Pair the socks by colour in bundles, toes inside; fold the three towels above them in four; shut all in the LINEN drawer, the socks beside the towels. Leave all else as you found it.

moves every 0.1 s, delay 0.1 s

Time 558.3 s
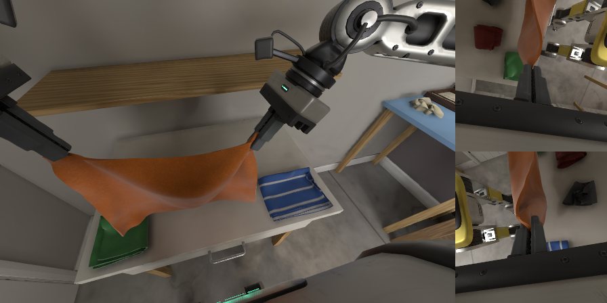C549 R515559309451585482476506597003e611519299 L442547292527596500525493404003e379528250 E486549

R508485500501500492500 L489508494
R505490500501499495500 L493505497
L498501499
R500500500499500500500
hold
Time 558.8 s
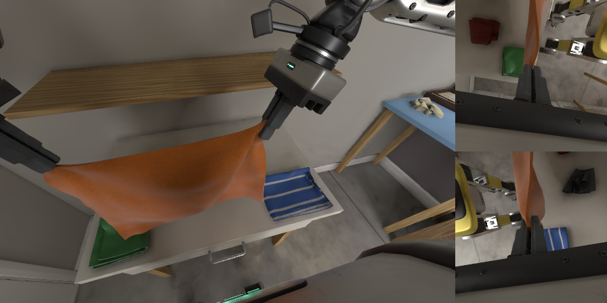C549 R518553309461591483476508597003e609514300 L438550289527596498524492403003e377530245 E486549

hold
hold
hold
hold
hold
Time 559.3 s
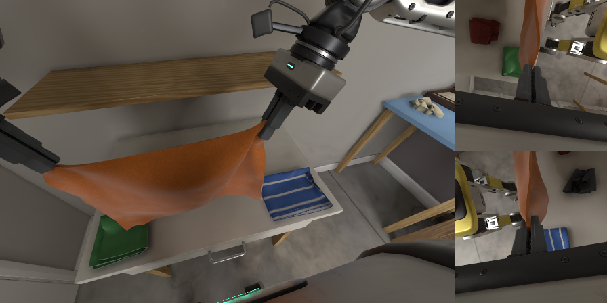C549 R518553309461590482476509597003e609514300 L438550289527596498524492403003e377529245 E486549

hold
hold
hold
hold
hold
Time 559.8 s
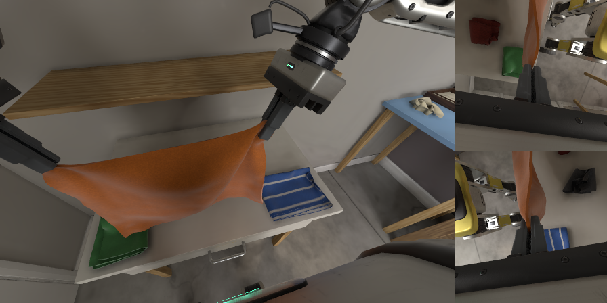C549 R518553309461590482476509597003e609514300 L438550289527596498524492403003e377529245 E486549

hold
hold
hold
hold
hold
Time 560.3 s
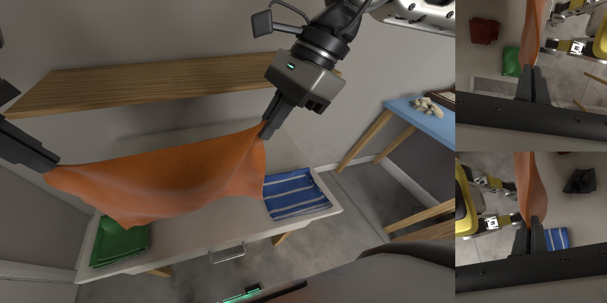C549 R518553309461590482476509597003e609514300 L438550289527596498524492403003e377529245 E486549

hold
hold
hold
hold
hold
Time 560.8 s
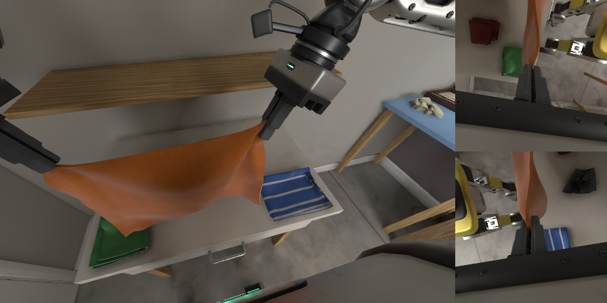C549 R518553309461590482476509597003e609514300 L438550289527596498524492403003e377529245 E486549

hold
hold
hold
hold
hold
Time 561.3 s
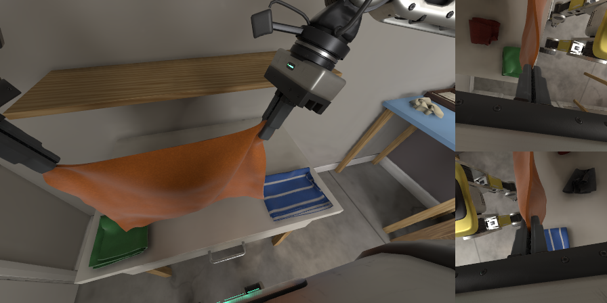C549 R518553309461590482476509597003e609514300 L438550289527596498524492403003e377529245 E486549

hold
hold
hold
hold
hold
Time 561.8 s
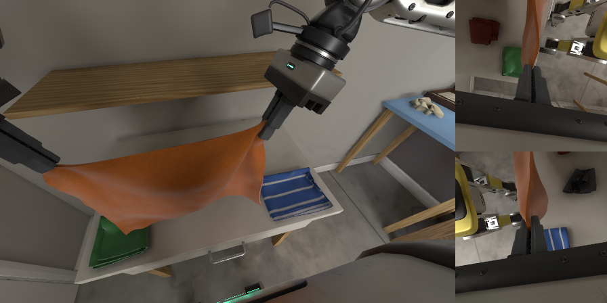C549 R518553309461590482476509597003e609514300 L438550289527596498524492403003e377529245 E486549

hold
hold
hold
hold
hold
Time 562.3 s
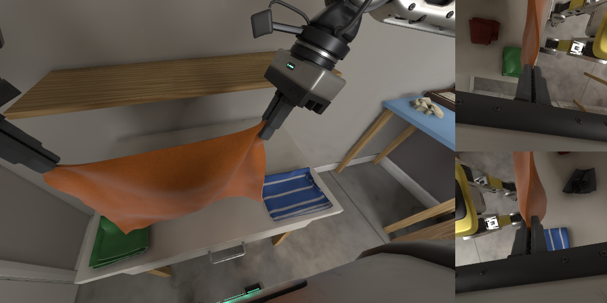C549 R518553309461590482476509597003e609514300 L438550289527596498524492403003e377529245 E486549

hold
hold
R502502498499500498500 L501501497499500499500
R504504495499499496500 L501503495498500498500
R504504494498499495500 L501503494497500498500
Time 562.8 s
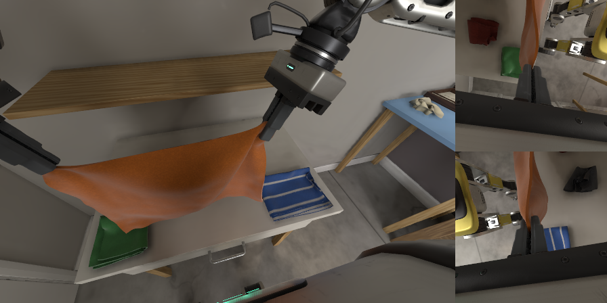C549 R519553308463591482476510597003e608514300 L438550289528596498524491403003e377530245 E486549

R503504494498500495500 L501503493497500498500
R503504494498499495500 L501504493498500498500
R504504493499499495500 L502504494498500498500
R504504494499500495500 L502503494498500498500
R504504494498499495500 L501503494497500498500
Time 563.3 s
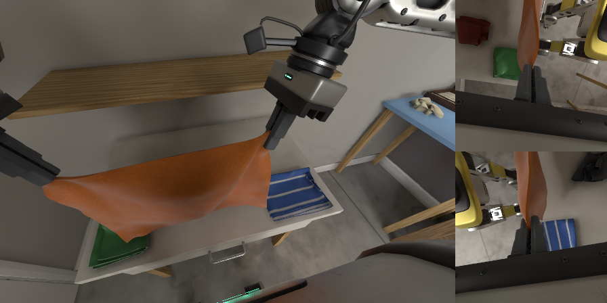C549 R521556305472594479476514596003e607513302 L439552285532595493524485404003e376531242 E486549

R503504494498499495500 L501503494497500498500
R503504494498499495500 L501503494498500498500
R504504494498499496500 L501503494498500498500
R504504493498500496500 L502503494498500498500
R504504494498500495500 L502503494497500498500
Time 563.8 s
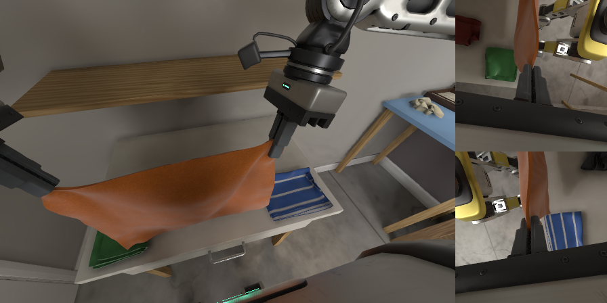C549 R523558302480595475477520595003e605512304 L439554282535593489523480405003e375532239 E486549

R503503494499499495500 L501503494497500498500
R503503494499499495500 L501504494498500498500
R504503494498499496500 L501503494498500498500
L501502496
R501501499499500499500
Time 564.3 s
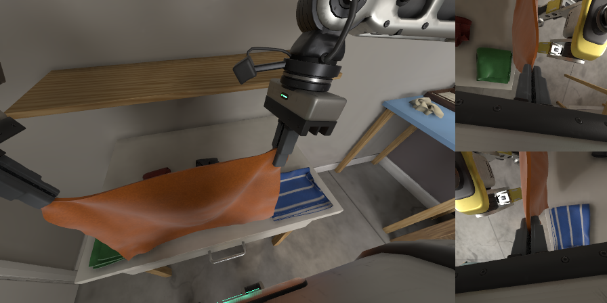C549 R525560298488596473477524594003e603511305 L440556279539591486523476406003e375533237 E486549

hold
hold
hold
hold
hold
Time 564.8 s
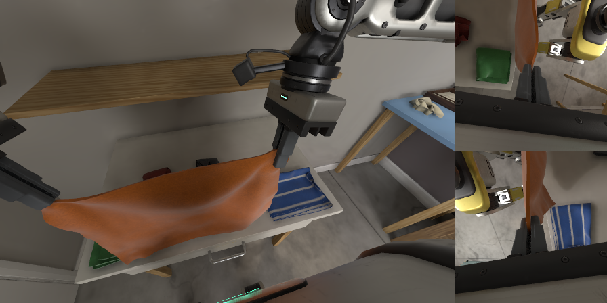C549 R525560298489595472477525594003e602511305 L440556278538591485522475406003e375533236 E486549

hold
hold
hold
hold
hold
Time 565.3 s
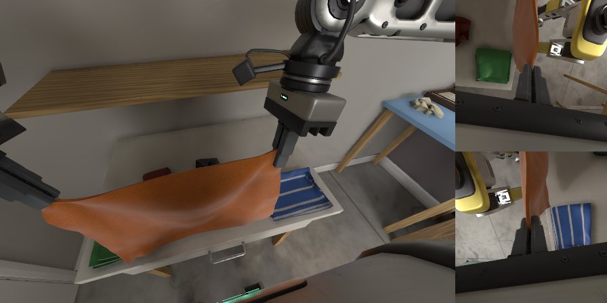C549 R525560298489595472477525594003e602511305 L440556278538591485522475406003e375533236 E486549

hold
hold
hold
hold
hold
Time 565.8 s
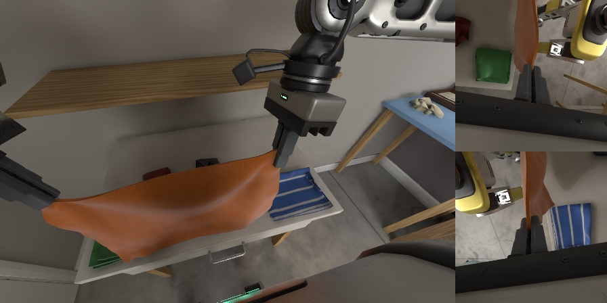C549 R525560298489595472477525594003e602511305 L440556278538591485522475406003e375533236 E486549

hold
hold
hold
hold
hold
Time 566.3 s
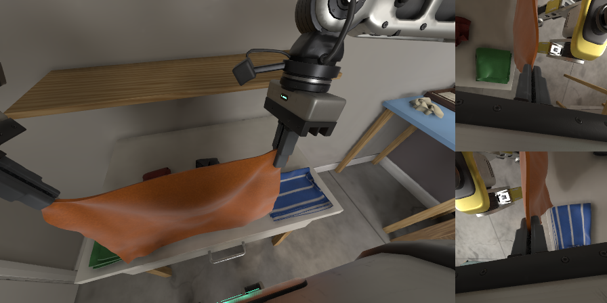C549 R525560298489595472477525594003e602511305 L440556278538591485522475406003e375533236 E486549

hold
hold
hold
hold
hold
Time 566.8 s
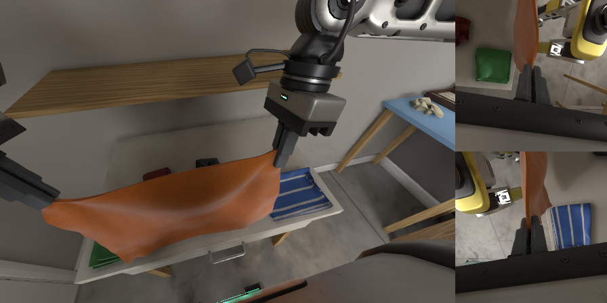C549 R525560298489595472477525594003e602511305 L440556278538591485522475406003e375533236 E486549

hold
hold
hold
hold
hold
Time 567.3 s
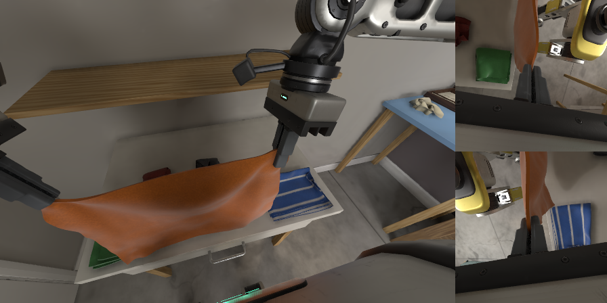C549 R525560298489595472477525594003e602511305 L440556278538591485522475406003e375533236 E486549

hold
hold
hold
hold
hold
hold
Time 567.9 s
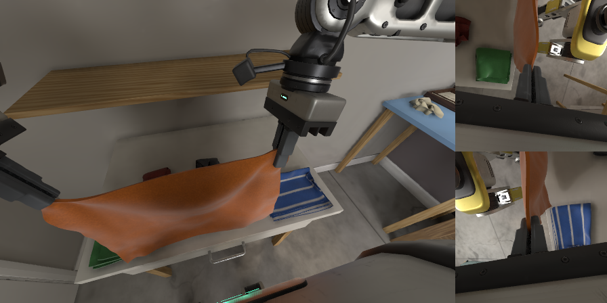C549 R525560298489595472477525594003e602511305 L440556278538591485522475406003e375533236 E486549

hold
hold
hold
hold
R500504500e500497499 L500503501e499497497
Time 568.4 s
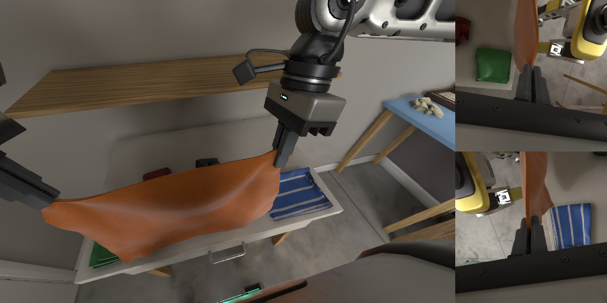C549 R525560298489595472477525594003e602511305 L440556278538591485522475406003e375533236 E486549

R499507500e500499500 L500506501e499498497
R499508500 L499507501
R500509500 L499507502499500500500
R500509500 L499507502
R500508501499500500500 L500507502
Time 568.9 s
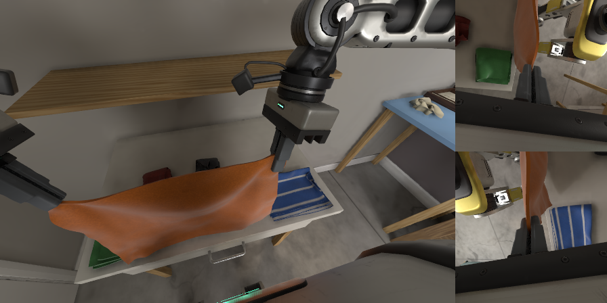C549 R525564298489595472477525594003e602512306 L440559279539591485522475406003e375532236 E486549

R500508501 L500507502
R499509501 L499507502500499499500
R499509504 L498508505
R498510509501500500500 L498510508500500500500
R498511511 L498510510501501501500
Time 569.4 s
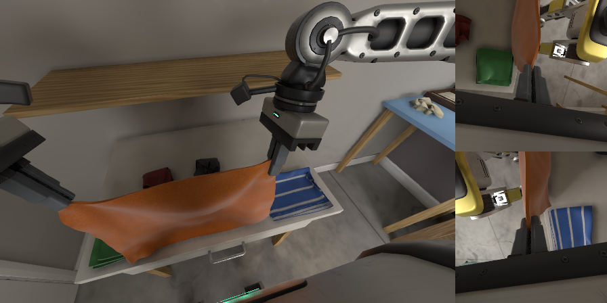C549 R524569300489595472477525594003e602514307 L439563281539591485523475406003e375534235 E486549

R498511511501500500500 L498510511502500501500
R497510510502500501500 L498510510
R497510510 L497510510501500500500
R498511511501500500500 L497510510502500500500
R498511511502500500500 L498511510
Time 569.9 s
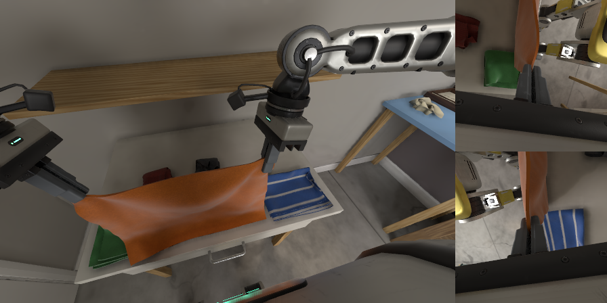C549 R523575306488596474477523595003e600516308 L438569287539591487523477405003e375536238 E486549

R497511510 L498511510502500501500
R497510510501500501500 L497510510
R498510510501500501500 L497510510501500500500
R498511510502500500500e496500503 L498510510501500500500
R497511510502500500500 L498510510502500501500
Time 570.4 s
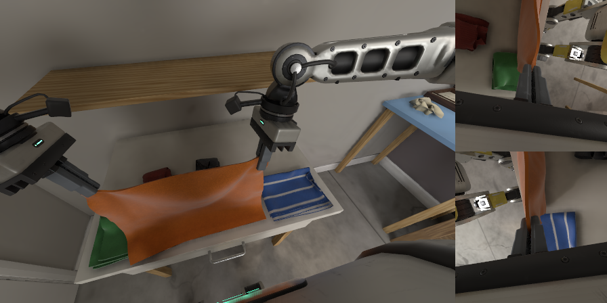C549 R521581312487596477477520595003e599519310 L437575293538592490523480405003e376538240 E486549

R497510511 L497510510
R498511511501500500500 L497510510501500500500
R498511510502500500500 L498510510502500500500
R497510510502500501500 L498510510
R497509510502500501500 L497510510502500501500
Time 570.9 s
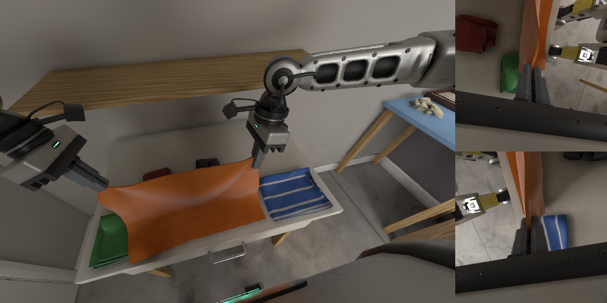C549 R520587317488597480477517596003e596521312 L436581298537592492523483404003e377541242 E486549

R498509511 L497509510
R498510510502500500500 L498509510502500500500
R498510510 L498509510502500500500
R497510510502500501500 L497509509502500501500
R497510511502500501500 L497510509
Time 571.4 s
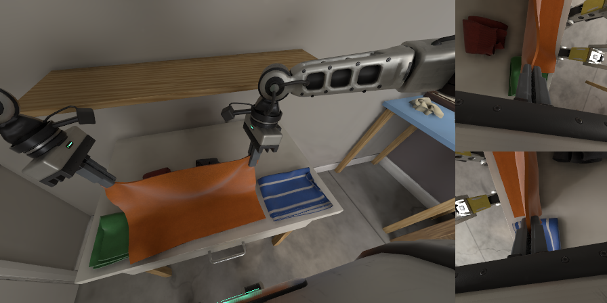C549 R519593323487598482477514596003e594523314 L434586304537593495523486404003e378543244 E486549

R498510510502500500500 L498510510502500500500
R498509510502500500500 L498509510
R497509510502500501500 L498509509502500501500
R497510510502500501500 L498509510502500501500
R498510510502500501500 L498509510502500501500
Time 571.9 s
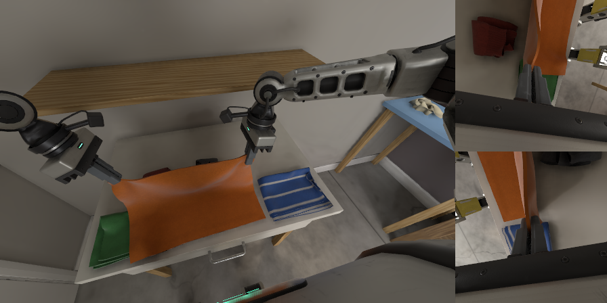C549 R517598329486598485477511597003e592526315 L433592309536593498523489403003e379545247 E486549

R498509511502500501500 L497510510
R498509510502500500500 L497510510502500500500
R497510510503500500500 L498509510503500500500
R497509510 L498508509
R499505506 L498505505
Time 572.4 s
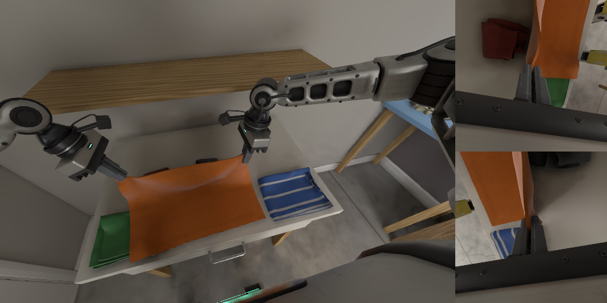C549 R516604334485598489476507597003e589528317 L432597315535594501523493403003e380547249 E486549

hold
L500500500
hold
hold
hold
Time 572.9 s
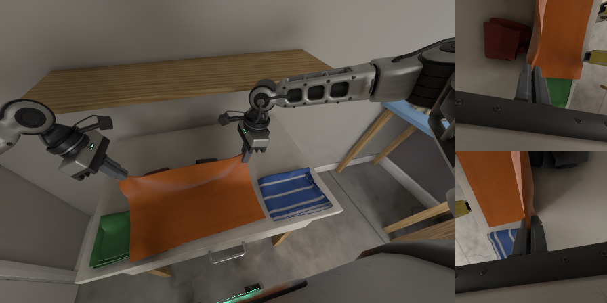C549 R516604335485598489476507597003e588529317 L431598315535594502523493403003e381548250 E486549

hold
hold
hold
hold
hold
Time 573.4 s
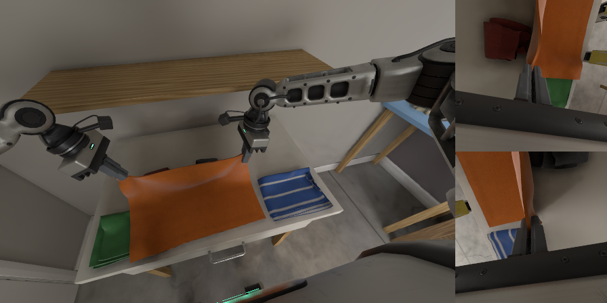C549 R516604335485598489476507597003e588529317 L431598315535594501523493403003e381548250 E486549

hold
hold
R501503496503500504500 L502501495503500501500
R502505492505500507500e515500492 L503503489506500502500
R503505490505500509500 L504504487507500502500
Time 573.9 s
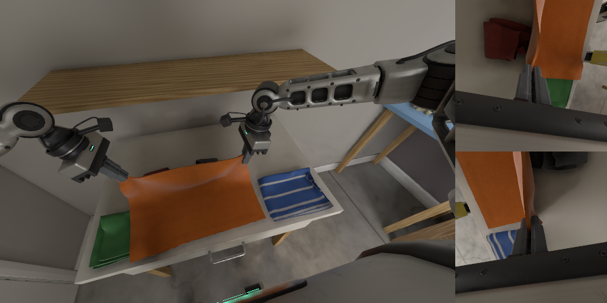C549 R516605334481598492476503597003e590529316 L432598314534594504523496403003e380548248 E486549

R502504491505500509500 L504504487507500501500
R502505491505500508500 L504504487506500501500
R503504490505500508500 L504504488506500502500
R503505490505500509500 L504504488507500502500
R502505491505500508500 L503504488507500501500
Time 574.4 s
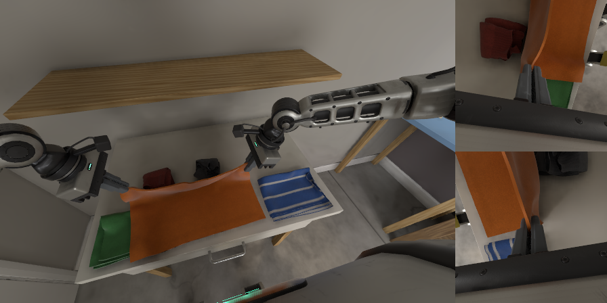C549 R517608329466594501477490597003e600531310 L434601307531594516523509403003e377547239 E486549

R502506491504499506500 L503505488506500501500
R502506491503499505500 L503507489506500502500
R503507491503499505500 L503508489506500502500
R503507491503499505500 L503507489505500501500
R502507491503499505500 L503506489505500501500
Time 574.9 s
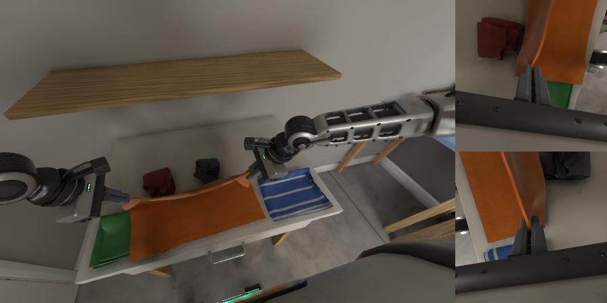C549 R519611324455589507477481595003e607535304 L436604300528592527523521405003e375545230 E486549

R502507491503499504500 L503507489505500501500
R502507491503499504500 L503507490506500501500
R503507492503500505500 L503507490506500502500
R503507491503499505500 L503507489505500502500
R502507491503499504500 L504508489505500501500
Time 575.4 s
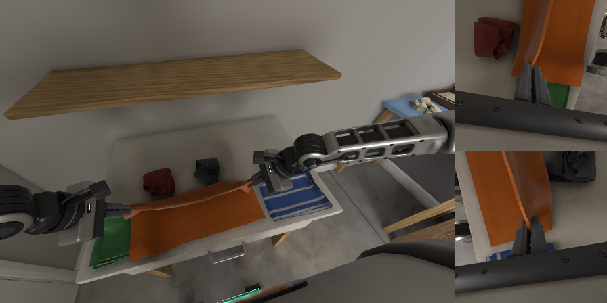C549 R520615319448584511478474594003e612538299 L437608295526589537522532408003e375544223 E486549

R502507491503499504500 L503508489506500501500
R502507491503499504500 L503507489506500501500
R503508492503500504500 L503507490505500501500
R503509493503500503500 L503509491504501500500
R502510492503499502500 L503510491504501500500
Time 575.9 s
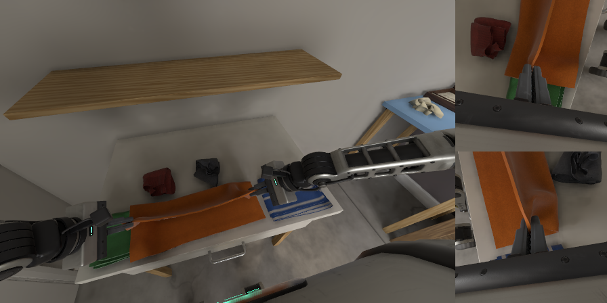C549 R521620314441580515479467592003e615541294 L439612289525586546522541411003e375543218 E486549

R502509492504499501500 L502510491505500500500
R502509493504500502500 L502510491505500500500
R502509493504500502500 L503510491504501500500
R503509493504500502500 L503510491504501500500
R502509492504500502500 L502510491504501500500
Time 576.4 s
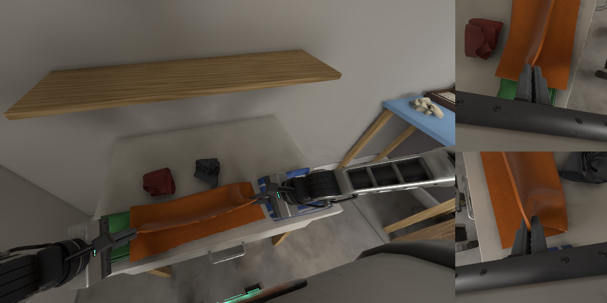C549 R522625310439576520479460589003e617545290 L441618284525581552521548415003e375543214 E486549

R501509491503499502500e504513488 L503510491504501500500
R502509492503499502500e506516482 L503509491504500500500
R502508493504500502500e505518478 L502508491504500500500
R502508493504500502500e505517476 L502508492504501500500
R502509493503500501500e504518475 L503509492504501500500
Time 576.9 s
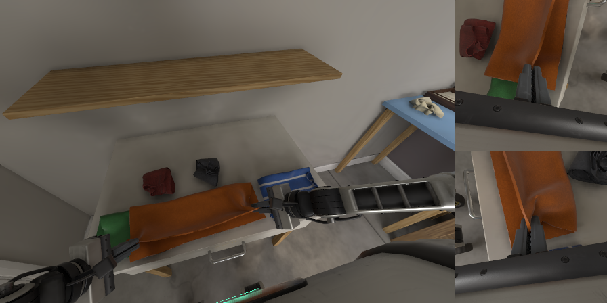C549 R523629306436573524480453586003e620552282 L442622279526577558520555419003e376544212 E486549

R502509493503500501500e504518472 L503510492504500500500
R503507494503500501500e503513477 L502507494503500500500
Re502505489 L501502497
hold
hold
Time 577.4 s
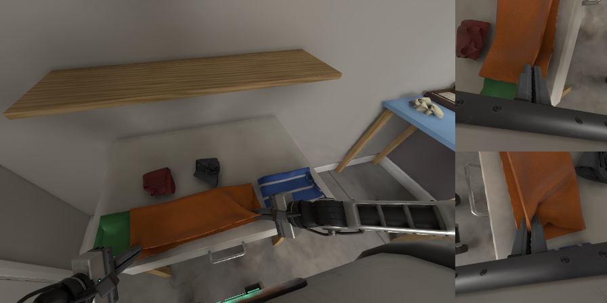C549 R524633303435571527480449584003e621559271 L443626276527574562519559421003e376546211 E486549

R500500500 L500500500501500500500
R500500500500500500519 L500500500501500500519
hold
hold
hold
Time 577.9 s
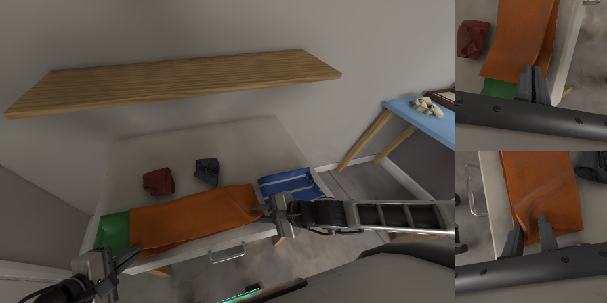C549 R524632303435571527480449584021e621559271 L443626276527574562519559422003e376546211 E486549

hold
hold
hold
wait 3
R505496498 L497497499496500499500
R509492497 L495494498492501497500
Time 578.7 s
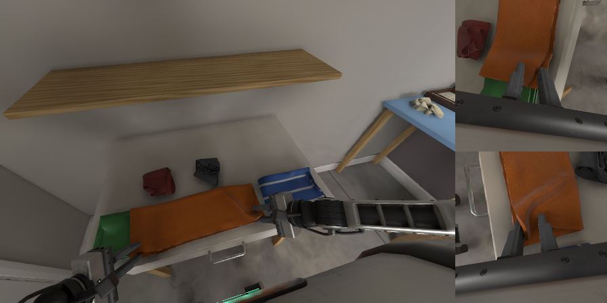C549 R524632303435571527480449584021e621559271 L443626276527574562519559422022e376546211 E486549

R509490496 L495492497491501497500
R508490497 L495493497491501497500
R509490496 L494493497492501497500
R509490497 L494492497492500497500
R509490496 L495492497491500497500
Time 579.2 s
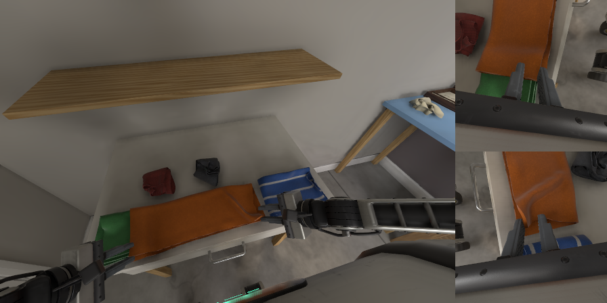C549 R529627301435571527480450584022e625551269 L440622274532581549521545413022e375538209 E486549

R509491497 L496493499491500496500
R510491499498501499500 L500495508491497497500
R511490503497501498500 L505497518490494499500
R511490505497501497500 L508498522490493500500
R511491504497501497500 L507497523490493500500e501522528
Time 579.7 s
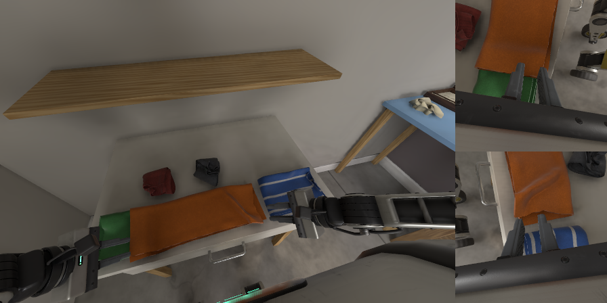C549 R535622300436572526480452585022e627541269 L440619277534587536527528408022e375539212 E486549

R511491503497501497500 L507497523490493500500e502520531
R511491504497501497500 L507497523490492501500
R512491504497501497500 L507497522490492501500
R512491504497500497500 L507497522491493500500
R511491504497500498500 L508497522491493500500
